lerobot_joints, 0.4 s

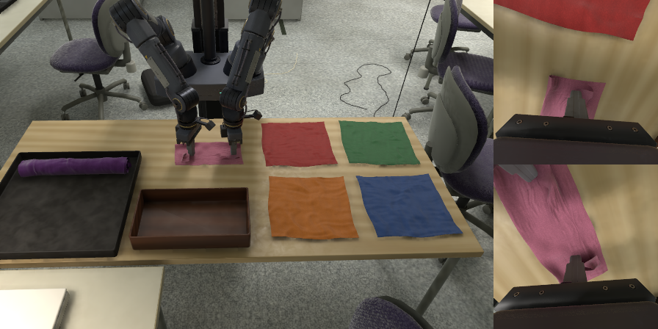R joints -8 58 11 92 -44 44 -20, 488 -59 19, 0 0 -100, 94 -35 0, 0. L joints -15 55 -5 95 -26 38 -49, 488 94 19, 0 -1 -100, 99 13 0, 0. Torso joints 472. Base. Camera 1567 88 927, -74 4 -67, 4 100 1
{"right_j1.pos": -7.8, "right_j2.pos": 57.8, "right_j3.pos": 11.2, "right_j4.pos": 92.4, "right_j5.pos": -43.5, "right_j6.pos": 44.4, "right_j7.pos": -20.2, "right_grip.pos": 0, "left_j1.pos": -14.9, "left_j2.pos": 54.8, "left_j3.pos": -4.8, "left_j4.pos": 94.7, "left_j5.pos": -25.8, "left_j6.pos": 37.7, "left_j7.pos": -48.8, "left_grip.pos": 0, "t1.pos": 471.9, "forward.pos": 0.0, "left.pos": 0.0, "turn_left.pos": 0.0}

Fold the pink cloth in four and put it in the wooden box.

{"right_j1.pos": -7.8, "right_j2.pos": 58.6, "right_j3.pos": 10.9, "right_j4.pos": 92.2, "right_j5.pos": -43.7, "right_j6.pos": 43.9, "right_j7.pos": -20.0, "right_grip.pos": 10, "left_j1.pos": -14.6, "left_j2.pos": 55.7, "left_j3.pos": -4.9, "left_j4.pos": 94.4, "left_j5.pos": -25.9, "left_j6.pos": 37.1, "left_j7.pos": -48.9, "left_grip.pos": 10, "t1.pos": 471.9, "forward.pos": -0.1, "left.pos": -0.1, "turn_left.pos": 0.0}
